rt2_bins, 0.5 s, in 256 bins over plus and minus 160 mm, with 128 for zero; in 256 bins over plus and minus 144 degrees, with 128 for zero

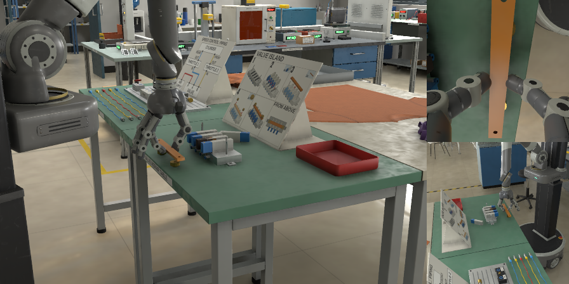R 493 110 844, 1 0 -100, -94 34 -1, 16, tips 0 -20 176, 30 95 176, 0 19 178, -30 95 176. Camera -409 -1048 1289, 65 70 -29, 73 -69 -1

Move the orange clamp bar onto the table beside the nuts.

0 126 129 117 128 128 128 216 128 116 131 128 128 128 128 146 134 128 128 128
